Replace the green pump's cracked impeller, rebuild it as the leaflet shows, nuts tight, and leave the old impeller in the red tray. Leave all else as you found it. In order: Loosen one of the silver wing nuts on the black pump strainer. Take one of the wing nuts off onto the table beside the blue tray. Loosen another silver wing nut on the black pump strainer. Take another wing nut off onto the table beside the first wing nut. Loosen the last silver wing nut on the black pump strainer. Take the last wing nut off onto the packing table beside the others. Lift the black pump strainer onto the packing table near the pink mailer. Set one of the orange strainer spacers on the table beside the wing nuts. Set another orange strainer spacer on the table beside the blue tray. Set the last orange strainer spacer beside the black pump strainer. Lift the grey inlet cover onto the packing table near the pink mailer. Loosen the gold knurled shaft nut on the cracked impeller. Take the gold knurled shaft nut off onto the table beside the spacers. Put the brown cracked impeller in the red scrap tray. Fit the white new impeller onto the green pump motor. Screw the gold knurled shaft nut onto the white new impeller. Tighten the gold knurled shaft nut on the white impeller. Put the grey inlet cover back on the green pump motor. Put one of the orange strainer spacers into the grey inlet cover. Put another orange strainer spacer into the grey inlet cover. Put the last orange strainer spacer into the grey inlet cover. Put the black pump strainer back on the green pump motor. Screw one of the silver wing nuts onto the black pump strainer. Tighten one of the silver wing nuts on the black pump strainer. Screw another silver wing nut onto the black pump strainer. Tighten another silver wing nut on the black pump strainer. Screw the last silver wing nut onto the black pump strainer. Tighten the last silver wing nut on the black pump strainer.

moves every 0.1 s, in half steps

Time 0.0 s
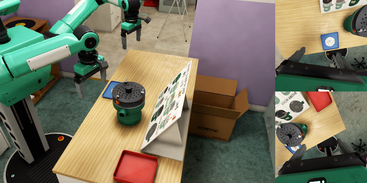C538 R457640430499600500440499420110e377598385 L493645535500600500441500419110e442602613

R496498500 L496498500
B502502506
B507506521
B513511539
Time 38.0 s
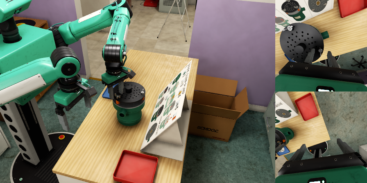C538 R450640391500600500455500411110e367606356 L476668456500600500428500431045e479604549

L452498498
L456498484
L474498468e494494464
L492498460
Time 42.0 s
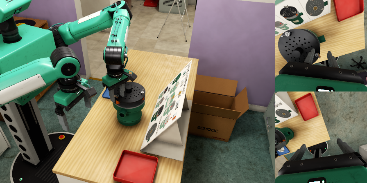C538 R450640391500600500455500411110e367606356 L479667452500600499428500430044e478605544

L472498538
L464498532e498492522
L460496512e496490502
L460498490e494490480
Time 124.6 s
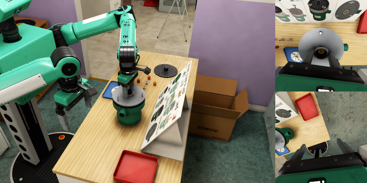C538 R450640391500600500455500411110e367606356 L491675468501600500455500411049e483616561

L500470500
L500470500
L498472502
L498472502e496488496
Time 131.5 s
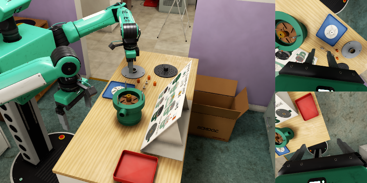C538 R450640391500600500455500411110e367606356 L492667507500600500495500600043e475623597

L495484396500610500500e539490400
L495490390498608500500e537498392
L495496384498604500500e531498388
L495502384498596500500e525500388
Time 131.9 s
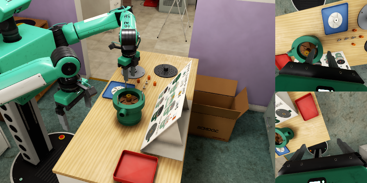C538 R450640391500600500455500411110e367606356 L491665484500600500566500575043e482622575

L495512404500576500500
L496524432500552500500
L498532464498530498500
L500532488498514498500
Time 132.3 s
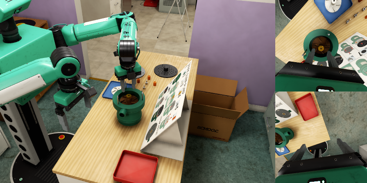C538 R450640391500600500455500410110e367606356 L491670468500600500591500541043e485624560

L498520500
L498508502
hold
hold
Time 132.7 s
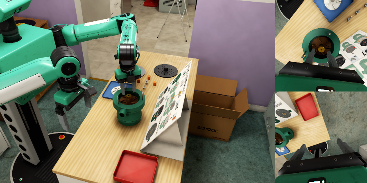C538 R450640391500600500455500411110e367606356 L491673468500600500592500539043e486626560

hold
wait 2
L500498504
hold
hold
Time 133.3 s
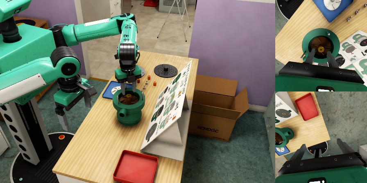C538 R450640391500600500455500411110e367606356 L491673468500600500592500540043e486626560

hold
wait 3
L496516502
L496534502
L498538502500500502500
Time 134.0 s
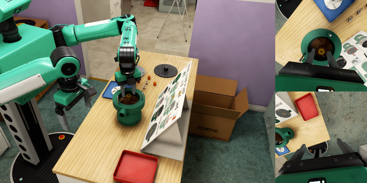C538 R450640391500600500455500411110e367606356 L491677468500600500592500540043e486628560

L500528500
L498516500
hold
L498498502
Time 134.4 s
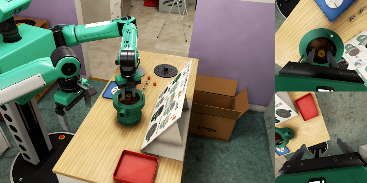C538 R450640391500600500455500410110e367606356 L491680468499600500592501540043e486630560

L498498502500500498460
L498498502500500500460
L498498502500500500466
hold
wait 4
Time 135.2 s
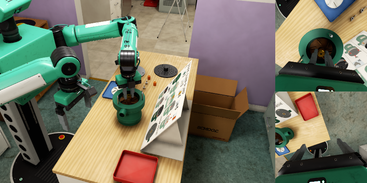C538 R450640391500600500455500411110e367606356 L491680468500600500592500540025e486630560

L498498500500454500500e498488498
L498498500500406500500
L498498502500382498500
L498498502500380498500e498488500
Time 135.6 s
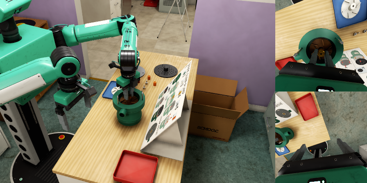C538 R450640391500600500455500411110e367606356 L491680468499600500559500581025e486628560

L498498502500380498500
L498498502500380498500
L498498502500382500500e498486494
L498498502500380500500
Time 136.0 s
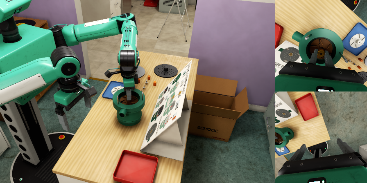C538 R450640391500600500455500411110e367606356 L491680468500600500477500597025e485625561

L498498502500380500500
L498498502500380500500e498488492
L498498502500382500500
L498498502500380500500e496482494
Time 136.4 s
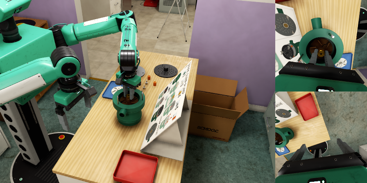C538 R450640391500600500455500411110e367606356 L491680468500600499411500546025e485622561

L498498502500380500500
L498498502500380500500e496482492
L498498502502382500500
L498498502502380500500e494478492
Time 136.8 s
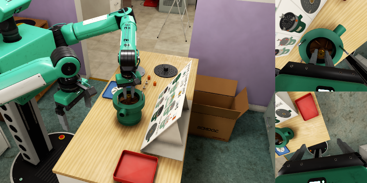C538 R450640391500600500455500411110e367606356 L491680468499600500407499463025e484618560

L498498502500380498500
L498498502500380498500
L498498502500380498500e496484494
L498498502500382498500
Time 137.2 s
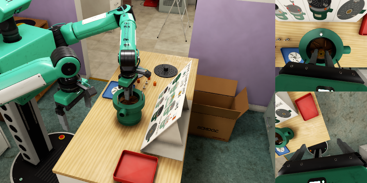C538 R450640391500600500455500410110e367606356 L491680468500600500468499405024e483614560

L498498502500380498500e492476492
L498498502500380500500
L498498502500380500500e492476490
L498498502500380500500
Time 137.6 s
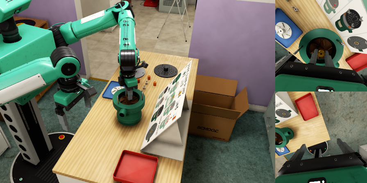C538 R450640391500600500455500411110e367606356 L491680468500600500551500414024e481609559

L498498502500382500500e490474488
L498498502500390500500
L498498502502428500500
hold
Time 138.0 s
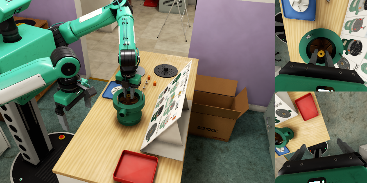C538 R450640391500600500455500411110e367606356 L491680468499600500595500469024e479604558

L498498502500496500500
hold
L498498502500500500500
L498498502500500500512
hold
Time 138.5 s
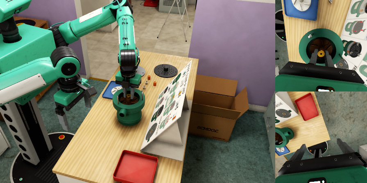C538 R450640391500600500455500411110e367606356 L491680468499600500596500471035e479604558

hold
hold
L498498502500508500500
L498498502500548500500
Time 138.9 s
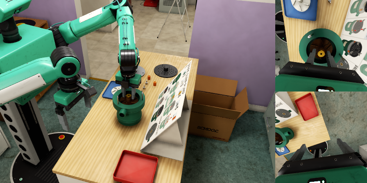C538 R450640391500600500455500411110e367606356 L491680468499600500594500466036e479604558

L498498502500592500500e510522502
L498498502500616500500
L498498502500620500500e510526502
L500500502500620500500
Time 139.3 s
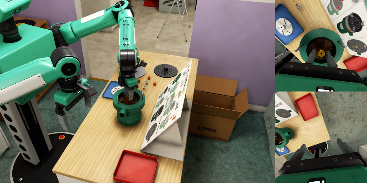C538 R450640391500600500455500411110e367606356 L491680468500600500540500408036e481609559

L498498500500622502500e510526500
L498498502500620502500
L498498502500620500500e508522498
L498500502500620500500
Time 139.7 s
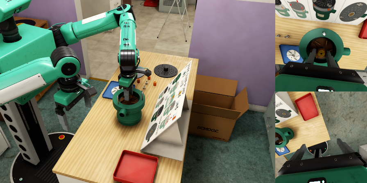C538 R450640391500600500455500411110e367606356 L491680468500600500456500410036e483614560

L498498500500622500500e506522498
L498500502500620500500
L498498502500620500500e506520498
L498498502500620500500
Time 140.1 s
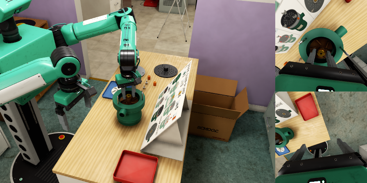C538 R450640391500600500455500410110e367606356 L491680468500600500403500476036e484618560

L498498500500620500500e506520494
L498500502500622500500
L498498500500622500500e504516496
L498500502500622500500
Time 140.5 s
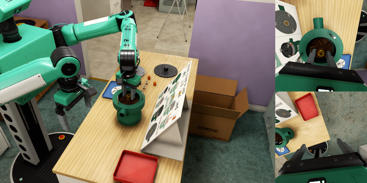C538 R450640391500600500455500411110e367606356 L491680468500600500419500559036e485622561

L498498502500620500500e504514494
L498498502500620500500
L498498500500620500500e504516492
L498500502500620500500
